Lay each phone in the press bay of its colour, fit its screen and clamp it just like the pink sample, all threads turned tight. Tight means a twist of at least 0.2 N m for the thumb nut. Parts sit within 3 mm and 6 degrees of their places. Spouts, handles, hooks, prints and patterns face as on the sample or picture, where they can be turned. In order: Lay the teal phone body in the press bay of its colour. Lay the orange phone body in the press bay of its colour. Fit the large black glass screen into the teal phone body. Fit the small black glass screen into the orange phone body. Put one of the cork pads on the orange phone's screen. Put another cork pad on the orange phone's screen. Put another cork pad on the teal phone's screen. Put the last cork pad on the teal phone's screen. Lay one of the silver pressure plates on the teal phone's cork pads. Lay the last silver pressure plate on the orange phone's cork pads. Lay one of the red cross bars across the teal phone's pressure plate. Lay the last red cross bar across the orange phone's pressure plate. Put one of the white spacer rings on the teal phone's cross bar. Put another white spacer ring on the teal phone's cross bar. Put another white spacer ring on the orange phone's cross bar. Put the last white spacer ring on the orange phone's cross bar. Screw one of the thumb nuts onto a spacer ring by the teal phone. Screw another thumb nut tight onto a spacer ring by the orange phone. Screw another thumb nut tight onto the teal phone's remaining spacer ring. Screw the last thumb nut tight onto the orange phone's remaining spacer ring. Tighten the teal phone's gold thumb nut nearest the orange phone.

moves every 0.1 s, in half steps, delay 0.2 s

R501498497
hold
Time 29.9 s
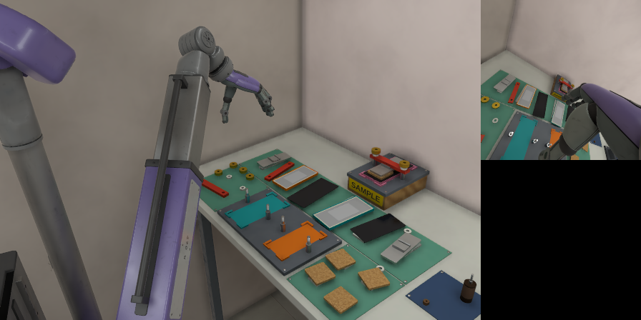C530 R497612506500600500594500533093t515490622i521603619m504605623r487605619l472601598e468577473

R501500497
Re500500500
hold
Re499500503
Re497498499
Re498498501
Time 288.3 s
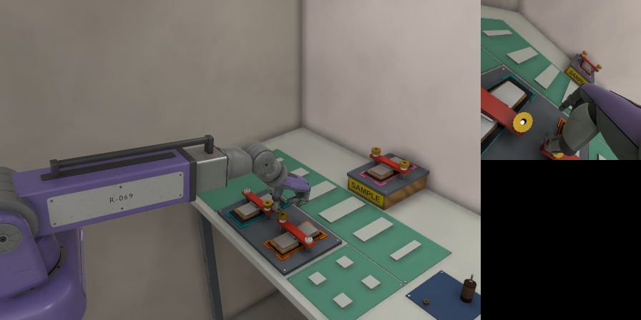C530 R524675487499600499584501554027t522515621i515578623m506536587r492531579l482532570e482620456

R511500469t491501500
R500500464t490498500
R486502468t488493501
R476502475t490490501
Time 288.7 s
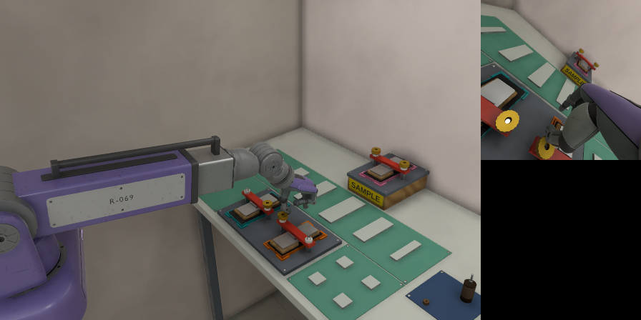C530 R527674483499600499584501554015t520527618i515578623m506536587r492531579l482532570e484620453

R466502477t494488502
R460500479t499488502
R460496490t503495502
R466494503t505500502
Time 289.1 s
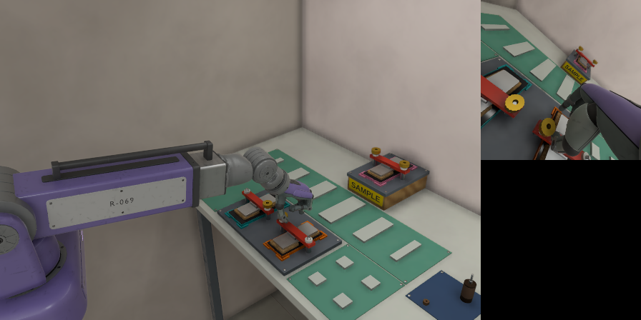C530 R522675479499600499584501554024t509518620i515578623m506536587r492531579l482532570e481620449

R480496506t504502501
R492496503
Rt501501500
hold
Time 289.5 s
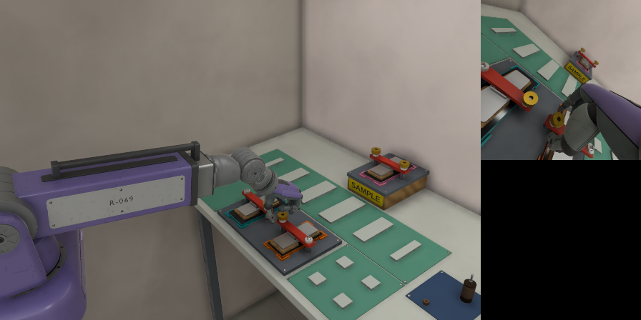C530 R517674479500600499584501555025t514517622i515578623m506536587r492531579l482532570e474620449

hold
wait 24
R499502498500472500500i500502500
R499506498501442502500t501504500i500499500
R501506497501416502500
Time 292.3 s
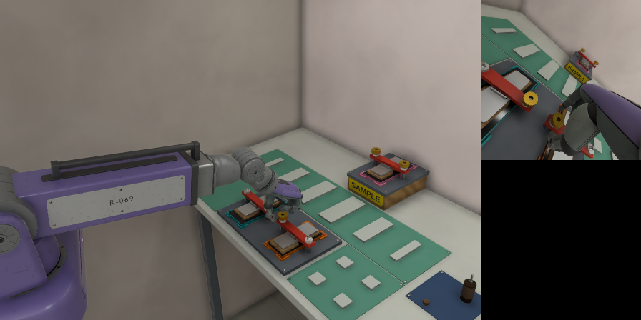C530 R516674479499600499580501560025t514517622i515578623m506536587r492531579l482532570e475620448

R501502497501400502500
R502498499503406501500t500502500
R502498499503424501500t500503500
R499498498503456501500t500503500i500497500
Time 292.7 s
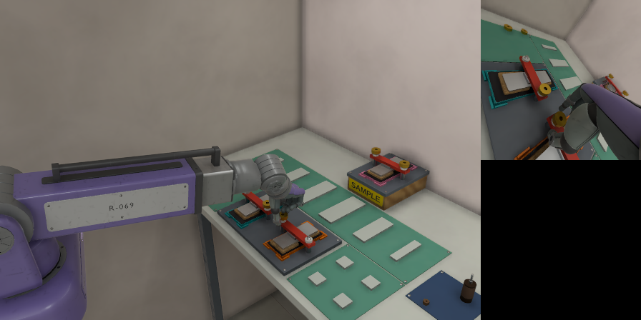C530 R516675479499600498536502593021t515521622i516577623m506536587r492531579l482532570e485621443

R499498498501482502500t500503500i500494500
Rt500503500i500491500
Rt500503500i500492499
Rt500503500i500492499
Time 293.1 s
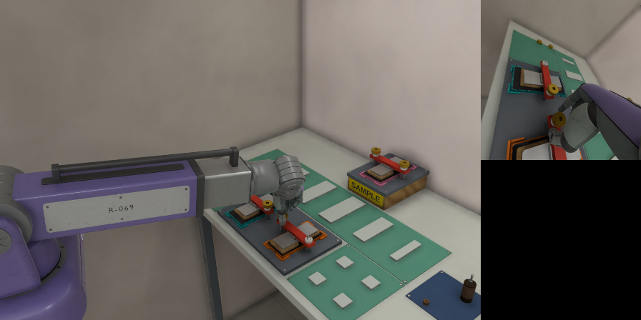C530 R517675479499600499510501600016t515524622i516572623m506536587r492531579l482532570e495621442

Rt500504500i500498500
Rt500504500i500503500
Rt500504500
Rt500507498i501491499m500500499r500500499
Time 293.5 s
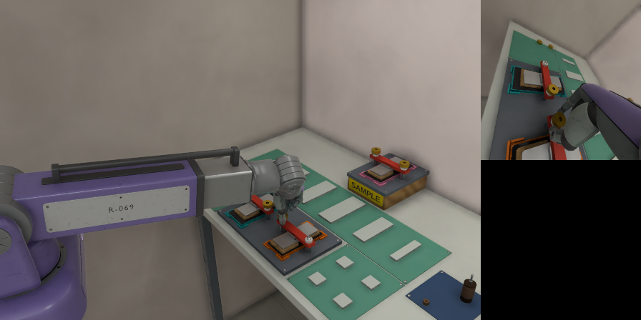C530 R517675479499600499510501600009t515527622i515567623m506536587r492531579l482532570e495621442

Rt502522491i504474493m500499496r500499496l501500497
Rt504535482i506461484m500498496l501499496
Rt503528487i505469489m500498496r500499496l502499496
Rt504532484i505466486m500498496r500499496l502499496
Rt504534482i506464485m500498496r500499496l501500496
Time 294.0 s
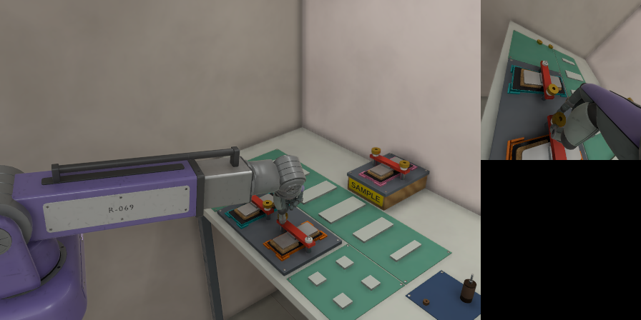C530 R517675479499600499510501600005t516530621i517565623m506535584r492531576l482532567e495621442

Rt504536481i507462484m500499496r500499496l501499496
R499498498500502500500t505539477i508458480m500499496r500499496l501499496
R499498498500514500500t506540476i509456478m500499496r500499496l500500497
R499498498500528500500m500499496r500499496l500500498
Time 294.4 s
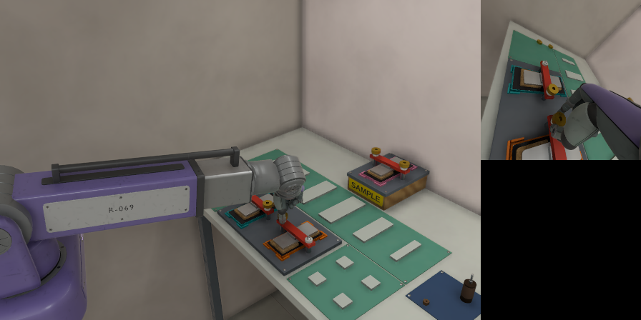C530 R517675479499600499510501600003t516531621i516565623m507533579r492529572l484531562e495621442

R499498498500536500500m500499496r500499496l500501498
R499498498500536500500
R499498498499540498500m500500497r500500497l500501499
R502498499499542498500
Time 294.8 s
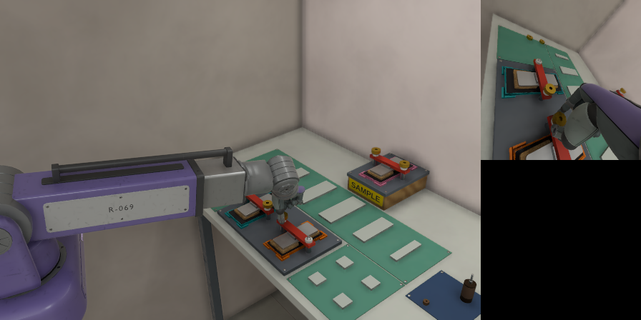C530 R516675479499600500526501597002t514531621i516565623m507532574r492528567l484530558e491621442

R502498499501544497500
R502498499502544499500m500501498r500501498
R501498497500544500500
R501498497499544498500
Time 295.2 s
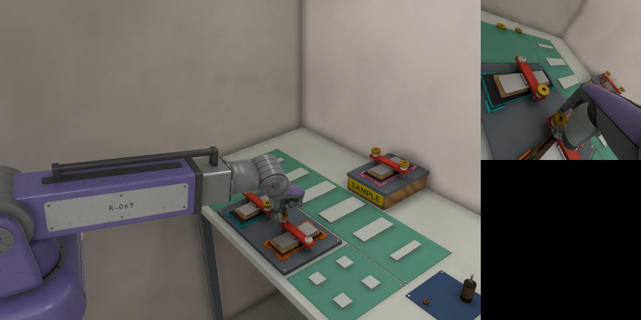C530 R516675479499600500556501583002t512532621i516564623m507532571r492528565l483531557e481621444

R501498497499544498500t512540476r499500498
R501498497500544500500
R501498497500544500500
R502498499500542500500
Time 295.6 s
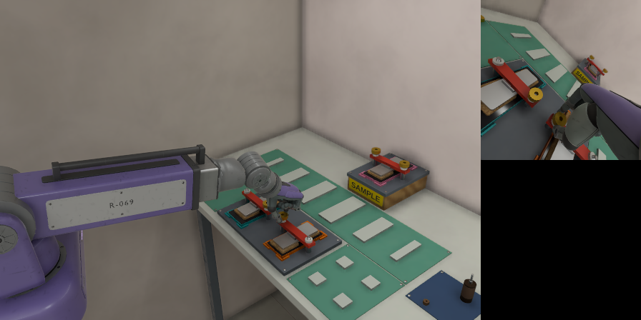C530 R516675479500600500576500564002t511532621i516564623m507533570r492529565l483531557e476621447

R501498497499528498500
Rt514540475i508458478
R501498497
hold
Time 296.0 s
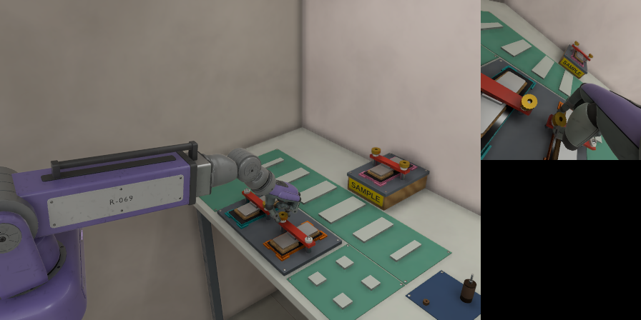C530 R517675479500600500591500542002t510532621i517564623m507533570r492529564l483531557e472621451

Rt516541474i508459479
R499498496501508502500
R499498496501522502500
R501498497500532500500
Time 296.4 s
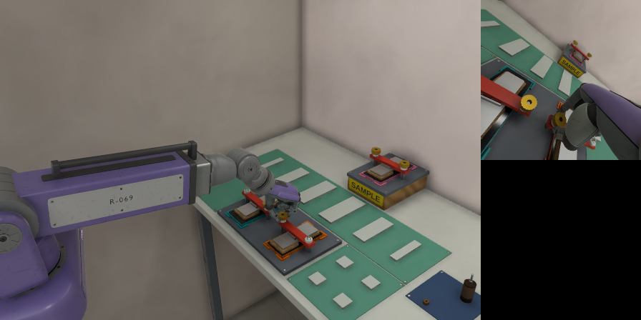C530 R517675479500600500591500541002t510531621i517563622m507533570r492529564l483531557e472621452

R499498498500536500500
R499498498500536500500
R499498498498536501500t516541474
R501498497498530501500
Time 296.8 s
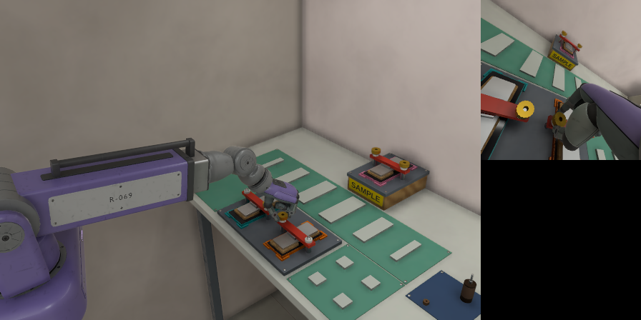C530 R517675479500600500598500520002t511531621i516563622m507533570r492529564l483531557e470621455

hold
R498498497500506500500
Rt518541474i508460480
Rt519541473
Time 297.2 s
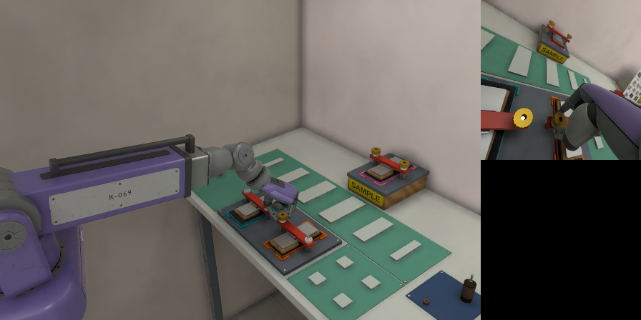C530 R517675479499600500600501505002t510531621i517563622m507533570r492529564l483531557e470621460

R499498498500504500500
R499498498500518500500
R499498498500536500500
R501498497500544500500
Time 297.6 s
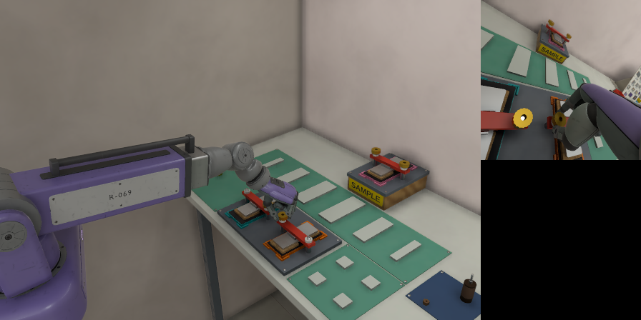C530 R517676479500600500600500503002t511531621i517563622m507533570r492529564l483531557e469621460

R499498498500544500500
R499498498500528500500
hold
R498498497498504501500
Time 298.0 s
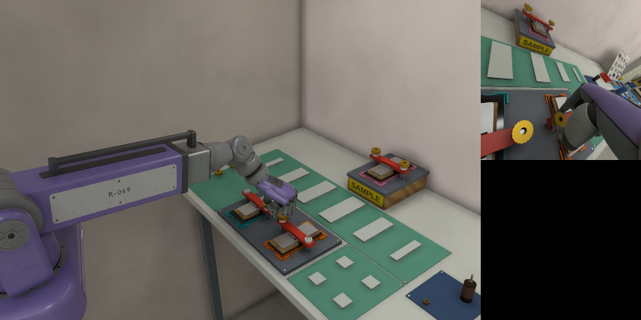C530 R517675479500600500597500476002t511531621i517563622m507533570r492529564l483531557e470621466

hold
hold
Rt511523490i502478493r500500499
Rt501500500i499500500r500500499l499500500
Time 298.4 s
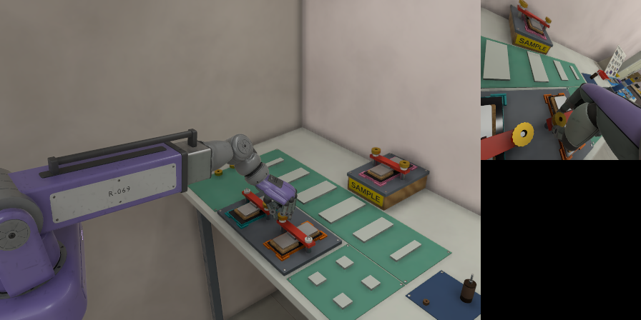C530 R517675479500600499597500474002t511531621i517564622m507533570r492529564l483531557e470621467

Rt500499500i501500500r499500500l499500500
Ri502500500r499500500l501500500
R499498498t501500500i501500500r501500500l501500500
Rt501499500r501500500
Rt501496500i499504500m500500501r500500501l500500501
Rt503489500i498510500m500501508r499501505l500499505
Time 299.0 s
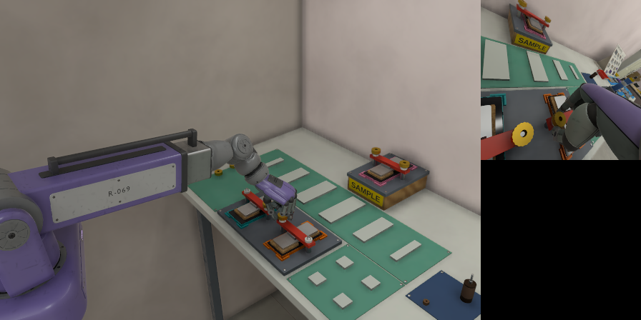C530 R517675479499600499596500473006t511528621i517567623m507533570r492529565l482531556e470621468

Rt503492500i498511500m500501511r500501506l500500509
Ri499506500m500501506l500501510
R501498497t501500501i499501500m500500506r500501503l500501505
Rt501501501i500498500m500501505r499501503l500502504
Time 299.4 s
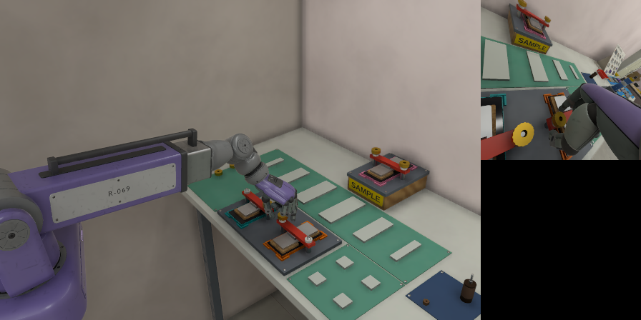C530 R517675479499600499596500473020t514520621i515577623m507533579r492529570l482531563e470621468

Ri500497500r499501503l500501502
Rm500501503r500501503l500501502
Rm500501502r500501503l500500502
Rm499501502
Rm499501502r500500502
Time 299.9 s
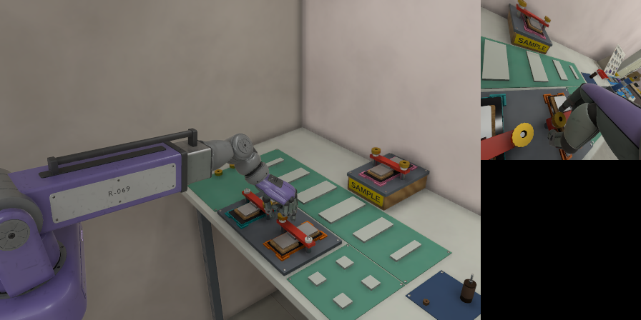C530 R517675479499600499596500473019t515521622i515575623m507534585r492531576l481532568e470621468

R499494498m500501502l501500502
R497478502502498499500m500501501
R492464510500492500500
R479464530500474500500
R467474555500456500500
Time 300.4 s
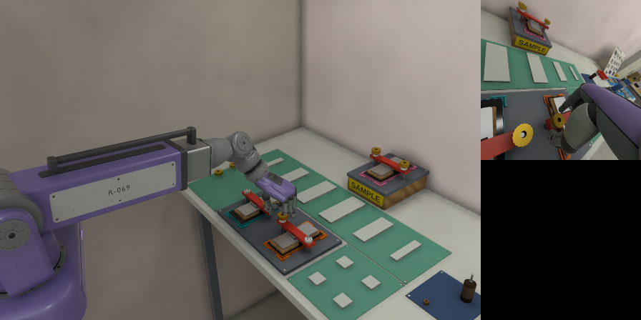C530 R516673480500600500597500474020t515521622i515574623m506536587r492531578l482532570e470620468

R454490579501440502500
R443500595501428502500
R440504602503422501500
R439508603503422501500
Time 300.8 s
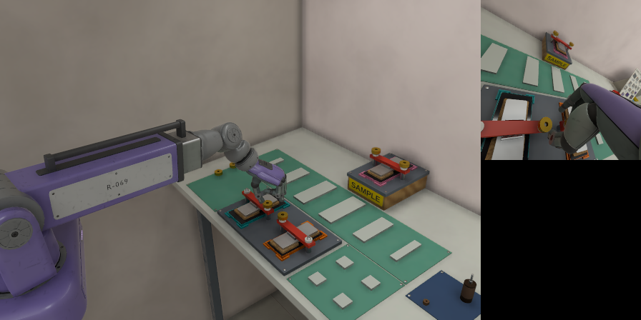C530 R509669493499600499600501508020t515521622i515574623m506536587r492531578l482532570e464615470

R439510603503420501500
R439510600503420501500
R439510603504420502500
R440512605504420502500
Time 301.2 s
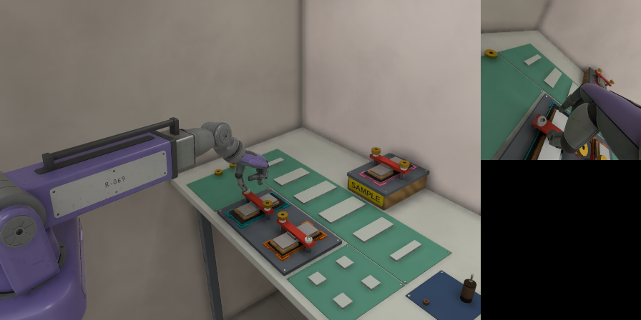C530 R496671514500600498580501560020t515521622i515574623m506536587r492531578l482532570e459617476

R439514603502422503500
R439516603502420503500
R439518603504422502500
R443518598504426502500
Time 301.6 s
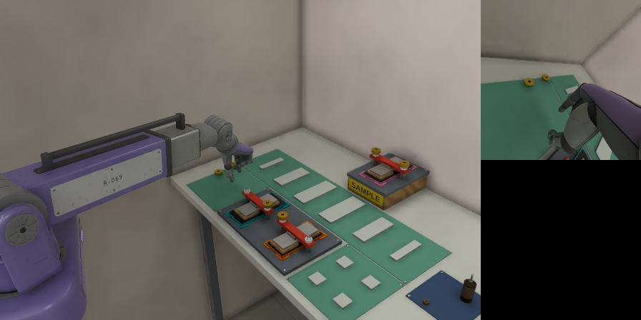C530 R483674536500600498536502593020t515521622i515574623m506536587r492531578l482532570e461619488

R452516583501436502500
R464512562501450502500
R474508541502466503500
R485504524502482503500
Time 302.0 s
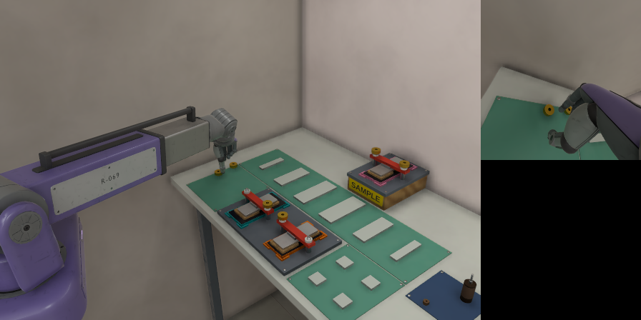C530 R472677555500600498488502599020t515521622i515574623m506536587r492531578l482532570e465623506

R492502513501490502500
R496500505
R498500501500498500500
hold
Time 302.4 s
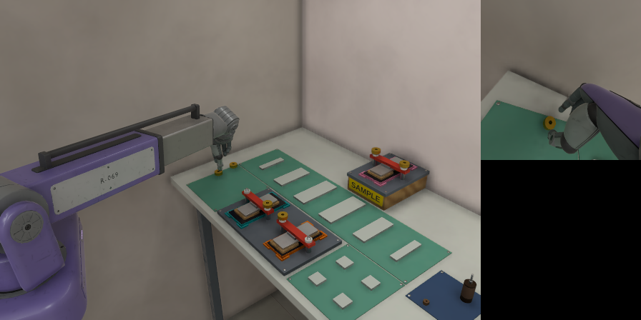C530 R469679560499600499475501597020t515521622i515574623m506536587r492531578l482532570e466624514

R499498498
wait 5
R501496497
hold
hold
hold
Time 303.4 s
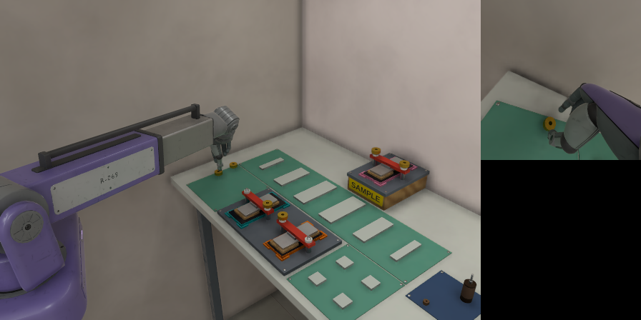C530 R469679560499600499474501597020t515521622i515574623m506536587r492531578l482532570e466624514

R499512498502500499500
R499524498
R499530498502498499500
R499530498t500502500i499498500
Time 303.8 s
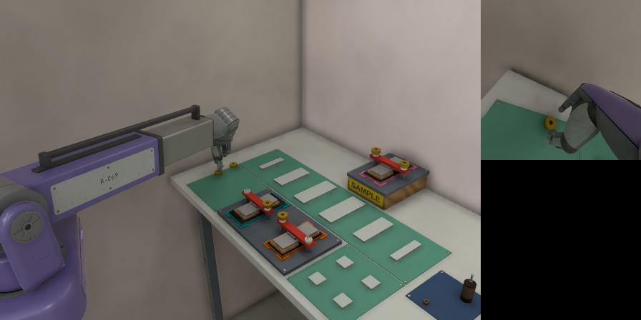C530 R469680560500600499474500597020t515521622i515574623m506536587r492531578l482532570e466625514

R499524498t500505500i499495500
R498516497t500505500i500494500
R499506498t500505500i501493500
R501500497t500505500i501493500
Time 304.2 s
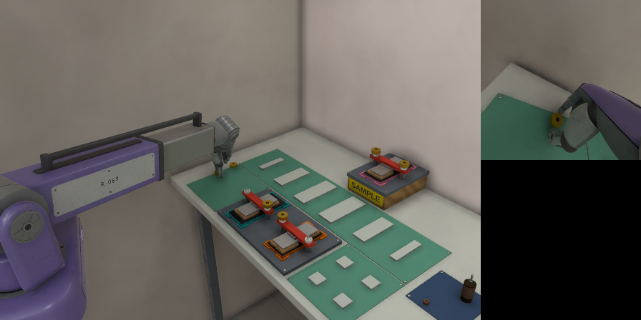C530 R469687560500600500473500596014t515524622i515570623m506536587r492531578l482532570e466631514

Ri500494499
Rt500505499i500495499
Rt500504499i500498500
Rt501508497i501494499m500499498r500499497l501500499
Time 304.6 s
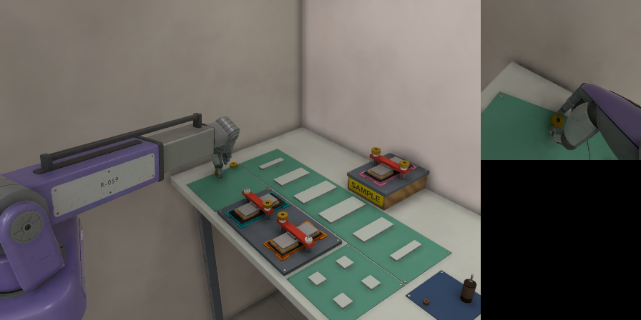C530 R469687560500600500473500596009t515527623i515564622m506536587r492531578l482532570e466631514

Rt501512496i502489498m500498496r500499496l501499496
Rt501512496i502487497m500498496r500499496l502499496
Rm500498496r500499496l502499496
R499494498t501512497m501498496r500499496l501499496
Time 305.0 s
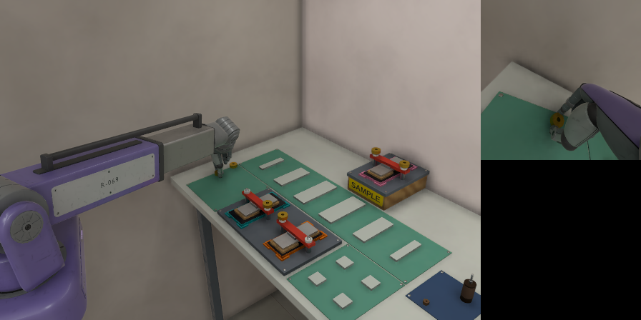C530 R469687560500600500473500596006t515528621i516564622m506535584r492530576l482531568e466632514

R501488497m501499496r500499496l501499496
R505474489500492500500m500499496r500499496l501499496
R511458473500480500500m500499496r500499496l501500497
R523446448500460500500m500499496r500499496
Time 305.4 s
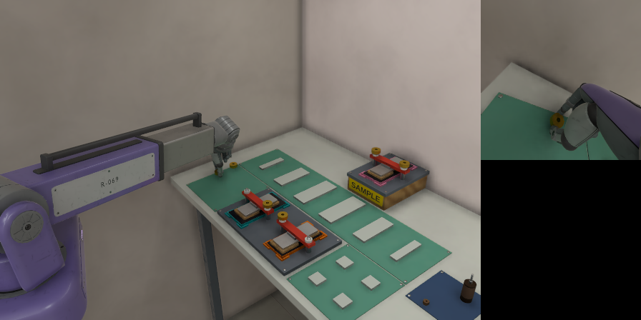C530 R469686560500600500473500596005t515528622i516563622m507533579r492529572l484530562e466631514

R539442421500438500500m500499496r500499496l500501498
R550448405500422500500
R552452398499416503500m500500497r500500496l500501499
R554458397498414501500
